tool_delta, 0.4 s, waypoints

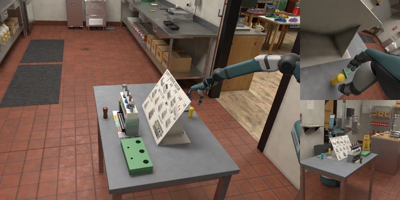R 326 731 1337, 0 100 -1, -73 1 69, 50, tips 15 14 124, 21 79 126, 4 80 125. Base. Camera 1714, 4 49 87, 100 -7 0

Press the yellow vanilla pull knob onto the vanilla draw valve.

R492519519498500501501t500500500i500500500m500500500 B500500500
